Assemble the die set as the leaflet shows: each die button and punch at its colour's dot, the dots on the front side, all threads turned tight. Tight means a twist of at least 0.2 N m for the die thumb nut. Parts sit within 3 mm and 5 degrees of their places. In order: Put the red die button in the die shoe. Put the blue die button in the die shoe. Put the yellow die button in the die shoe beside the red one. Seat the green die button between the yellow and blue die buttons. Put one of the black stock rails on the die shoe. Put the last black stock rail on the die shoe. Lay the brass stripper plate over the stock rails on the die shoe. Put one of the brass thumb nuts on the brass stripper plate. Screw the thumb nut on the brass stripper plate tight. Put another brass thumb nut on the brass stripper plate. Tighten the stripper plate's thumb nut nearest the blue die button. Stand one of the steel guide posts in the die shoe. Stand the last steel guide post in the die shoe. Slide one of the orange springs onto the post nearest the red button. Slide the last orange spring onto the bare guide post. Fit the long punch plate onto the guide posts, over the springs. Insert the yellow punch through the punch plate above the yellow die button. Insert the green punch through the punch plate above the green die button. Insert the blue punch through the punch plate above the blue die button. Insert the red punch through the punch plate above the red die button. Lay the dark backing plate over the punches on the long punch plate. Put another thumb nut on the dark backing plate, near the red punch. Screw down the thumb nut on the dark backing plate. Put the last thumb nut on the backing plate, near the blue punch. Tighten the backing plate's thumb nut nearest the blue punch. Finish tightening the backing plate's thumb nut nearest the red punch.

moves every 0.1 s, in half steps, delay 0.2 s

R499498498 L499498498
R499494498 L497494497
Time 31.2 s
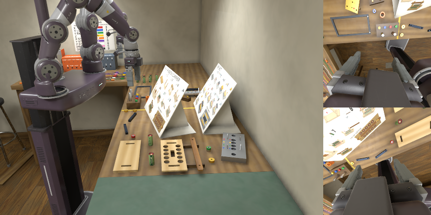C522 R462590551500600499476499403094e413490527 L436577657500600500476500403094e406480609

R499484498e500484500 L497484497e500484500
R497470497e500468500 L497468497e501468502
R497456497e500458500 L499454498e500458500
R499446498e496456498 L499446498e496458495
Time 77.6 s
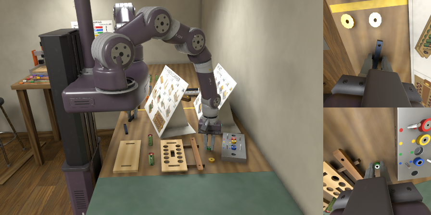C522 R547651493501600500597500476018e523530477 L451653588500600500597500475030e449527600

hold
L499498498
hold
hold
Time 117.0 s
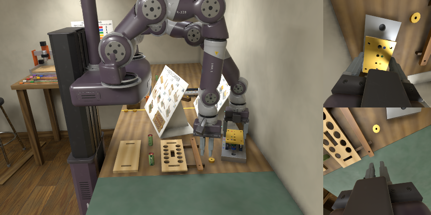C522 R536630450500600500597500475017e532503450 L576638497500600500403500525074e533529515

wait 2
R497498503 L498494504
R498498504
L498496504
R497498503
hold
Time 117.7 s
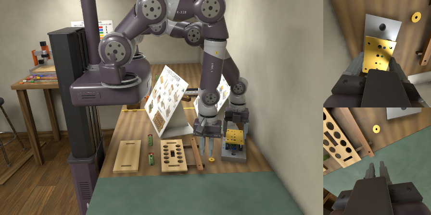C522 R537630450500600500597500476017e532503450 L576638497500600500403500525074e533529515

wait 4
L497496500
L496500498500500497500
L496504498
L494506499
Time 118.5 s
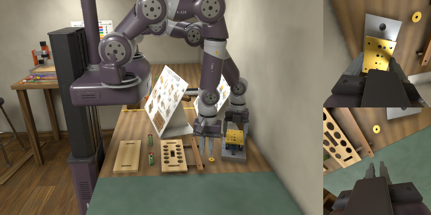C522 R536630450500600500597500476017e532503451 L576639497500600500403500525074e533530515

L496506501
L497506503
L498506501
L498506501
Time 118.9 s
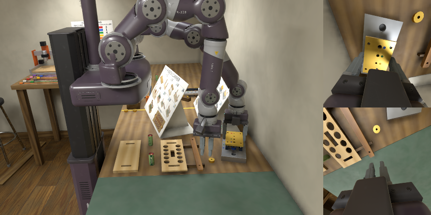C522 R536630450500600500597500476017e532503451 L576641497501600500403501525074e533532514

L498506501
L496506501
L497504503
hold
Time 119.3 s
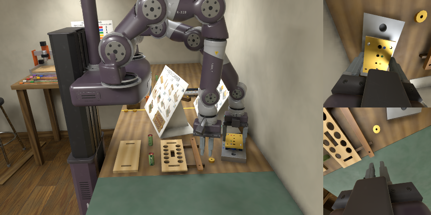C522 R536630450500600500597500476017e532503451 L576643497501600500403501525074e533534514

hold
hold
L498494501
hold
hold
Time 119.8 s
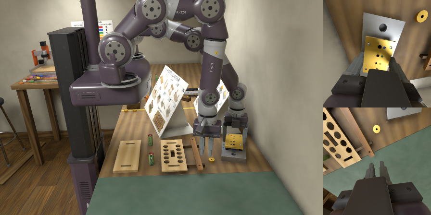C522 R536630450500600500597500476017e532503450 L576644497500600500403500525074e533535515

hold
hold
L498498501500500500510
L498498501500500500505
hold
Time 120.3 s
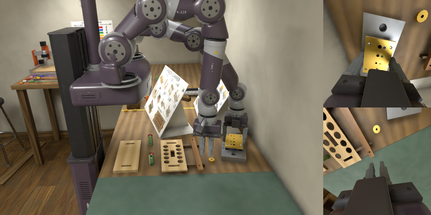C522 R536630450500600500597500476017e532503451 L576643497501600500403501525081e533535514

hold
L497488503
L496468501
R501498507500506500507 L491438505
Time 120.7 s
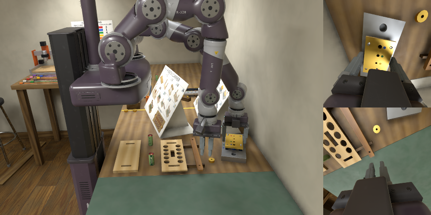C522 R536630450500600500597500476017e532503451 L576643497501600500403501525079e533534515

R507498521500518500500 L486408511500498500500
R513498538500532500521 L477388522500494500497
R520498556500548500500 L465380534501492502500
R525498565499556498500 L456384547501492502500
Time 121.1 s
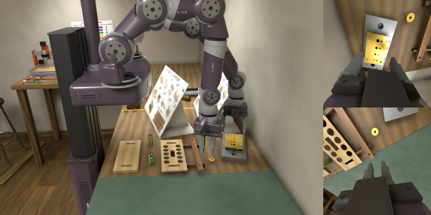C522 R538630454499600500593501463045e533503454 L573625499502600500403502523079e531515516

R528500568500560500500 L449388558501490502500
R527508561500554500500 L443396565501488504500
R523522546500542500500 L441404570501486504492
R517536533499528498503 L439406574501484502490
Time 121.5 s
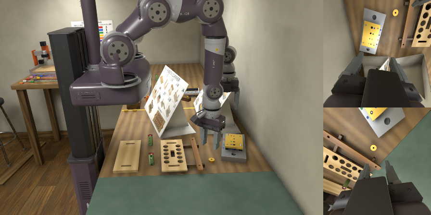C522 R544631467499600500570501429045e534505466 L563602510502600500401502515076e522490524

R510548518499514498500 L439410576503484503500
R504546507499506498500 L435424582501486504495
R503536503 L430446591501484504500
R500524500 L428468601501482502495
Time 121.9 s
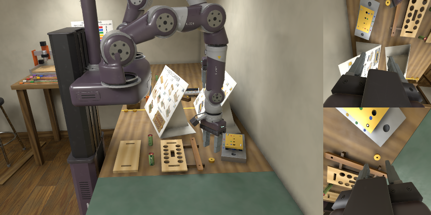C522 R546641472499600500559500419048e538514470 L550584526502600500400502504061e508472535

R502514499502500499500e495516497 L424486606501480502500e471482531
R500506500 L421494609503480503494e459476551
L420496607501480502500e457482551
L419498606501480502497e455486550
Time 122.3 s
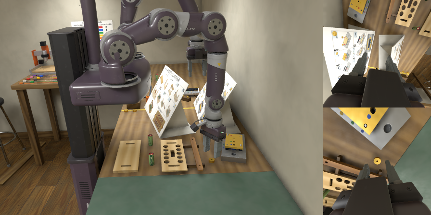C522 R546645472500600500559500419048e537518470 L535580548501600499400501491050e497464547

L417498604503480503500e458488547
L415498601503480503500e459492544
L409498601504480502500e457492543
L405500596504480502500e458496540
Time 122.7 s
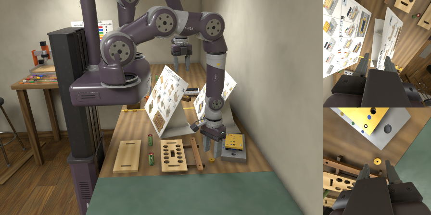C522 R546645472500600500559500419048e537518470 L520580568501600499402501478047e489462555

L403500593503480503500e458498540
R496500498 L401506584503482503500e462504542
L402518573504482502500e470510548
L407544561503484503500
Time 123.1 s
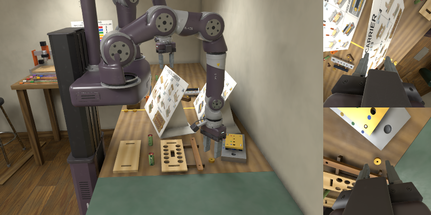C522 R546645472500600500559500419048e536518470 L498581590502600499407501463047e478462566

L413570551503486503500
L418590542503486503500
L420600535503486503500
R499498498 L420602529504488502500
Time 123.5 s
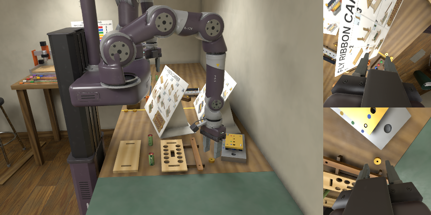C522 R546645472500600500559500419048e536518470 L480594602502600499412501453047e473471584

L419602525504490502500
L420602519503490500500
L425604515502490499500
L436596514503490500500
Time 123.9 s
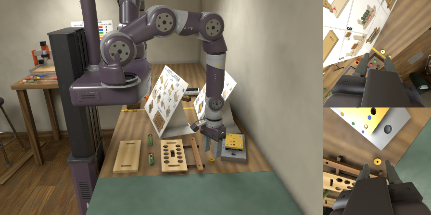C522 R546645472500600500559500419048e536518470 L463617608500600499416500446047e463490602

L452582508
L471564503504496502500
L484546500
L492530499
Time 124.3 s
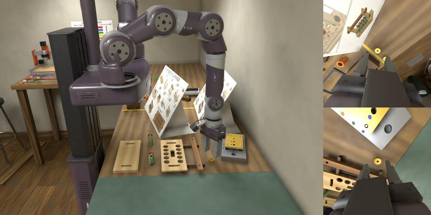C522 R546645472500600500559500419048e536518470 L453635610501600499419500442047e453509609

L496520498
L497510500
L499504498
Le512506420
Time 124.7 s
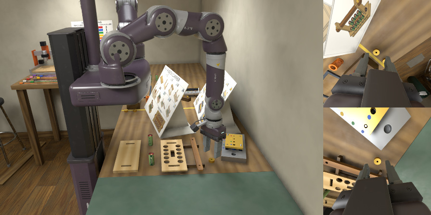C522 R546645472500600500559500419048e536518470 L452640610500600500419500441047e452514610

Le512502436
Le512502436
Le512504436
Le512504436
R499500496 L500498497
Le513502435
L499498496
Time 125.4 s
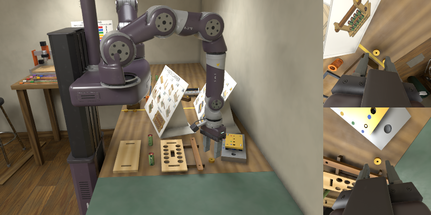C522 R546645472500600500559500419048e536518470 L452640611500600500419500441047e452514610

Le511506434
Le512504436
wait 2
R499514498500500500493 L498502501500508500494
R499530498 L498506504500516500500
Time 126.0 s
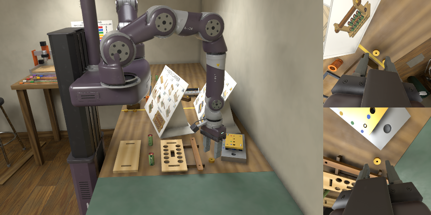C522 R546645472500600500559500419048e536518469 L452640610500600500419500441047e452514610

R499534498 L499510506500522500500
R499530498 L498514504500522500500
R499522498 L498524501499514498500
R500512497 L499532498
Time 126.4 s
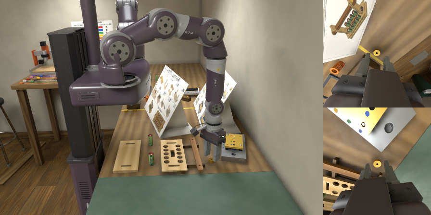C522 R546651472499600500559500419041e537525470 L452642611500600500412500452041e452516611

R499504498 L497534497
R499502498502500499472 L497532497501500502500
L499526498
L500516497
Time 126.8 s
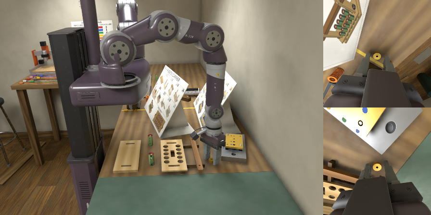C522 R546653472500600500559500419041e537527470 L452648612501600499411500455041e452522612

R499498498500500500500 L500506497
L499502498500500500472
hold
hold
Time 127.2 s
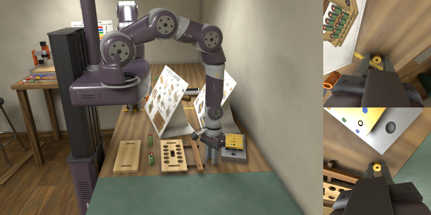C522 R546654472500600500559500419024e536527469 L452653612500600500410500455041e452526613

hold
hold
hold
R499496498
R499482498
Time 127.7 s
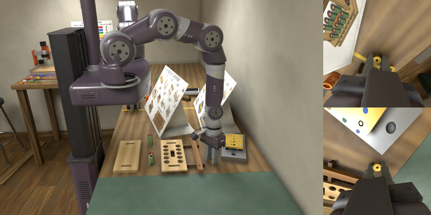C522 R546654472500600500559500419024e536527469 L452653612500600499410500455023e452526613

R499462498
R497436497
R498418494 L499494498
R498416488 L499478498
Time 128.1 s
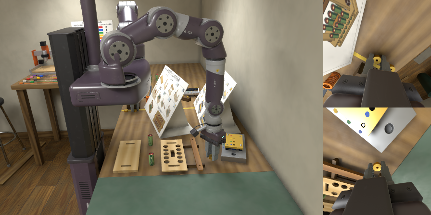C522 R546646472501600500559500419024e536519469 L452653612500600499410500455023e452526613

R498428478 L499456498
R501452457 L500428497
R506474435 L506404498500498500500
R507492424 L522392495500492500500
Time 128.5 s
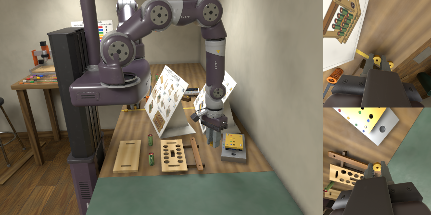C522 R547631468500600500559500419024e534505465 L452644612500600500410500455023e452517611

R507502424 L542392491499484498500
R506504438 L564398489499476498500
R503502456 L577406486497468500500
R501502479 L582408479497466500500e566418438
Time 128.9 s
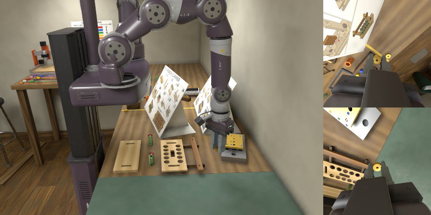C522 R549630454500600501559501419024e535504455 L459624611500600501415500448023e457500606

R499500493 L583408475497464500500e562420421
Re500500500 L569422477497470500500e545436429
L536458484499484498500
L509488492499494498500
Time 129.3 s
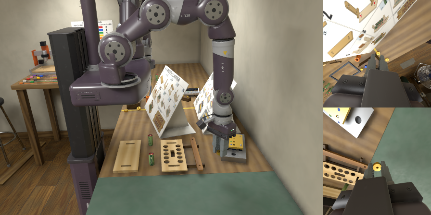C522 R549630450500600500559500419024e535504450 L478603606499600500432500427013e473479590

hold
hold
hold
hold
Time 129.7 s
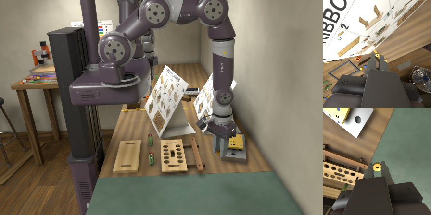C522 R549630451500600500559500419024e535504450 L479602605500600500434500425013e474478589

L494502499500486500503
L487508503500472500510
L481518508500454500500
L475526510500438500508
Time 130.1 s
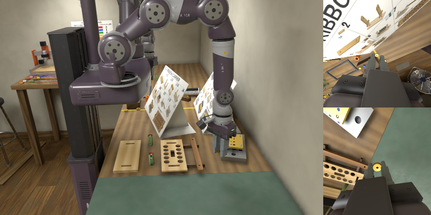C522 R549630450500600500559500419024e535505450 L478603606500600500441500419023e474478590

L473530512500428500500
L473532512501424502509
Re502500499 L472534513501424502500e482532522
L470534511501424502507
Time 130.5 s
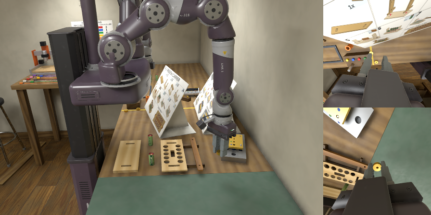C522 R549630451500600500559500419024e535504450 L473609608500600499489499401040e471484596

L470532511501424502500
L472532513503424500500
L472534513501424502500
L473534512500424500500
